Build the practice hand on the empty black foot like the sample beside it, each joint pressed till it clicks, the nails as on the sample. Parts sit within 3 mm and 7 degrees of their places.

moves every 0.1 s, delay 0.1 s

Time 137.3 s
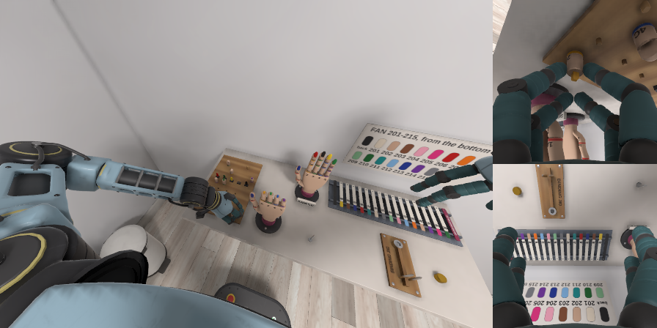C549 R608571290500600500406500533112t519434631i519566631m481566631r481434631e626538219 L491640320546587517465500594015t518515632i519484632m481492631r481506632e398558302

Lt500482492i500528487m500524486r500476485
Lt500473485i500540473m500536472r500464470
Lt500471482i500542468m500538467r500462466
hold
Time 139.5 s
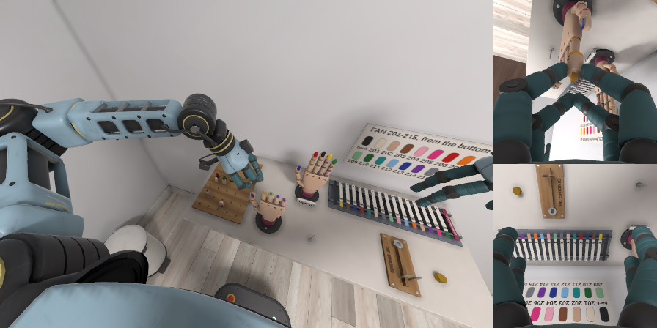C549 R608571290500600500406500533112t519434631i519566631m481566631r481434631e625538219 L512588318551586495500505600009t518512629i519487631m481495630r481503630e408539311

L519519498500503499500
hold
hold
hold
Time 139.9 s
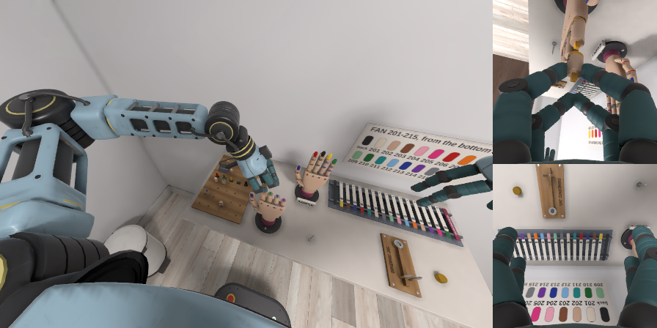C549 R608571290500600500406500533112t519434631i519566631m481566631r481434631e625538219 L517592317551586494503506600009t518512629i519487631m481495630r481503630e413540314

hold
hold
L501502500500500502500
L502505500499501504500
L502506500499501504500
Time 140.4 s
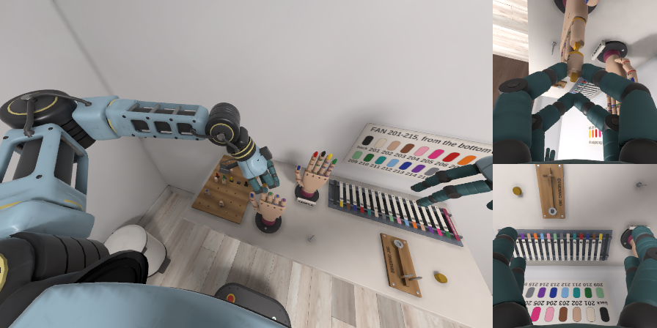C549 R608571290500600500406500533112t519434631i519566631m481566631r481434631e625538219 L518593318550586494503506600009t518512629i519487631m481495630r481503630e414540315

L501506500
L500507500
L499507499t500467477i500549450r500456451
L498508499
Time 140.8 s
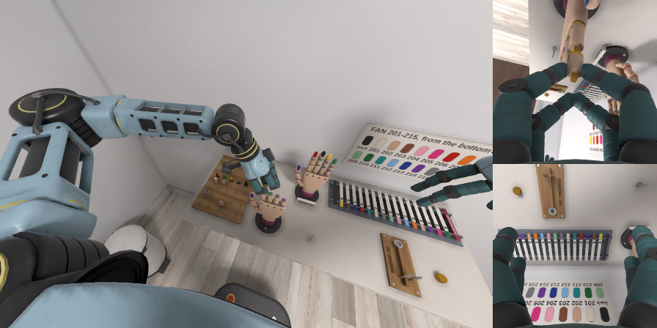C549 R608571290500600500406500533112t519434631i519566631m481566631r481434631e625538219 L518595318548588493503507600009t518512629i519487631m481495630r481503630e416540316

L499509499
L499511499
L499512499
hold
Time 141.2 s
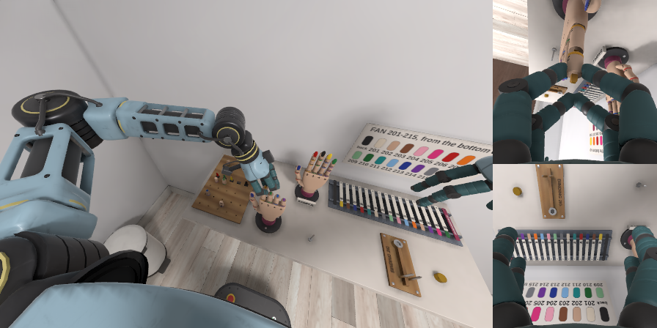C549 R608571291500600500406500533112t519434631i519566631m481566631r481434631e626538220 L518597318548588493503506600008t518512629i519487631m481495630r481503630e416541316

L500510500t501466476i500549453
L500509500500500500500
hold
hold
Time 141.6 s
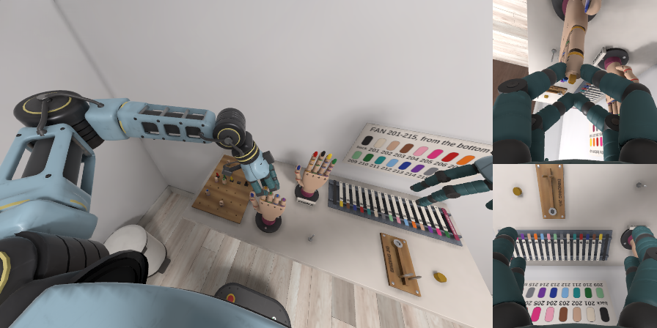C549 R608571291500600500406500533112t519434631i519566631m481566631r481434631e626538220 L518597318547588493503506600008t519510628i519486631m481495630r481503630e416541317

L499510499
hold
Lt500468478i500550452
hold
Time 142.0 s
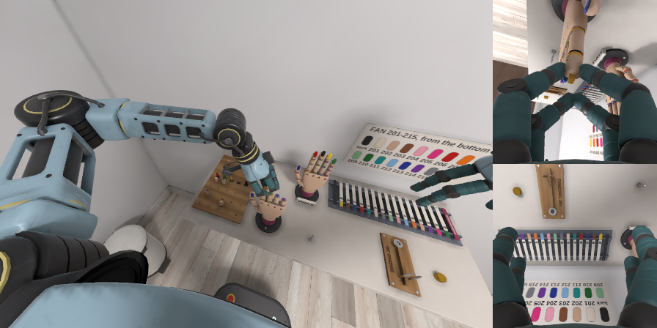C549 R608571291500600500406500533112t519434631i519566631m481566631r481434631e626538220 L518598318547588493503506600008t519510628i519486631m481495630r481503630e416541317

L500508499
hold
hold
L499505500500500499500
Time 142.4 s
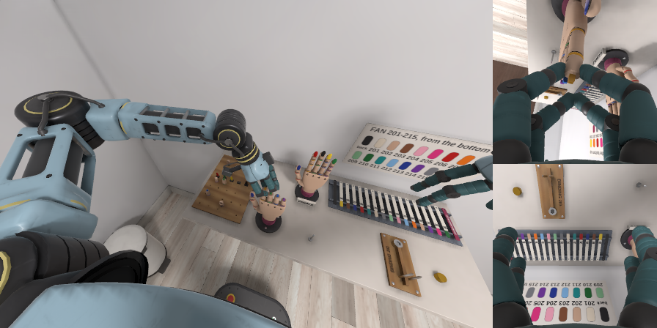C549 R608571291500600500406500533112t519434631i519566631m481566631r481434631e626538220 L518598318547588493503506600008t518510628i519486631m481495630r481503630e417541317

L498502500500500497500
L498500500
L498499500500500497500t500475485i500543468m500537468r500462467
L499499499t500491496i500517493m500515492r500485492
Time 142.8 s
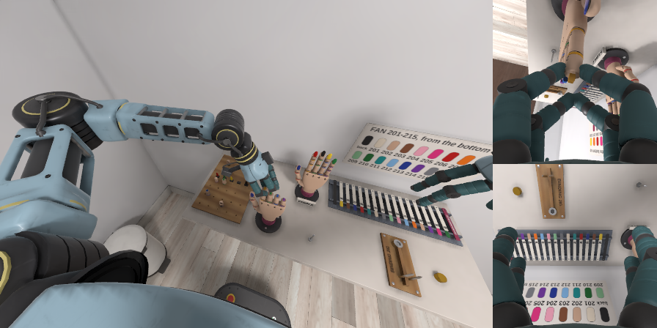C549 R608571291500600500406500533112t519434631i519566631m481566631r481434631e625538220 L518597318549587493504506600008t519510628i519486631m481495630r481503630e415542316

L499499499500500498500t500501500i500499500m500499500r500501500
Lt500503500i500497500m500497500r500503500
Lt500505500i500496500m500495500r500505500
Lt500508502i500496499m500490500r500512500
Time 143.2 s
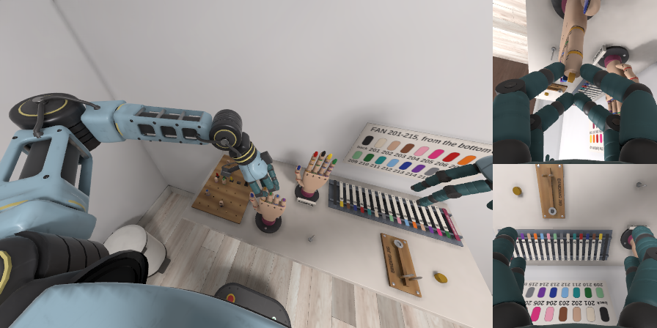C549 R608571290500600500406500533112t519434631i519566631m481566631r481434631e625538219 L518597318550586493504506600016t519514628i519482632m481491630r481507631e414542315

Lt500508502m500490500r500512500
Lt500503502i500500499
L499498499i500501500r500505500
L499489499m500498501
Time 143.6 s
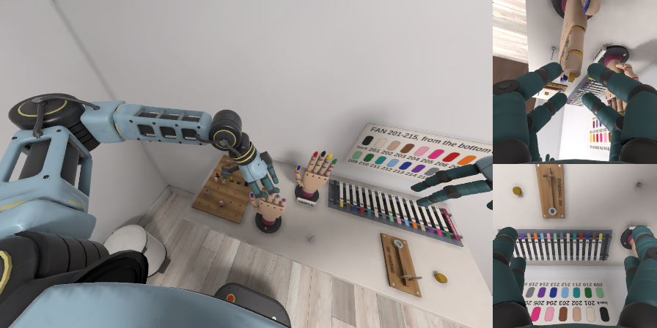C549 R608571290500600500406500533112t519434631i519566631m481566631r481434631e625538219 L518597318550586493504506600024t519520631i519480631m481482630r481518631e414542315

L498480501500499500500
L495474512500498500500
L492477526501497500500
L489496537501496500500
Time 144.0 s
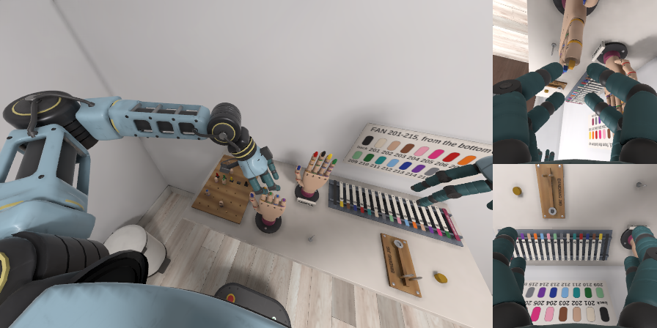C549 R608571290500600500406500533112t519434631i519566631m481566631r481434631e625538219 L517590321550586494502506600023t519519631i519480631m481480631r481519631e413540314

L488517543502495500500
L487535544502494500500e500511501
L487543543502494500500
L488547540503494500500
